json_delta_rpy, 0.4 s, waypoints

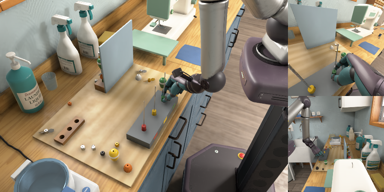R 405 97 938, 48 16 -86, 34 -94 1, 4, tips 15 34 125, 15 61 126, 7 44 64, -10 42 57, -22 41 52. Base. Camera 338 780 1608, 15 -70 -70, -98 -22 0

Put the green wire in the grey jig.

{"arm": {"position": {"x": -26.6, "y": -17.2, "z": 34.9}, "rotation": {"roll": -0.1, "pitch": 0.0, "yaw": -6.1}, "grip": 0.12, "thumb": {"thumb_x": 0.0, "thumb_y": -5.2, "thumb_z": 0.0}, "index": {"index_x": 0.0, "index_y": 5.3, "index_z": 0.0}, "middle": {"middle_x": 0.0, "middle_y": -0.5, "middle_z": 1.5}, "ring": {"ring_x": -0.5, "ring_y": -0.6, "ring_z": 0.6}, "little": {"little_x": 0.2, "little_y": -0.5, "little_z": 0.9}}, "base": {"forward": -0.1, "left": 0.1, "turn_left": 0.0}}
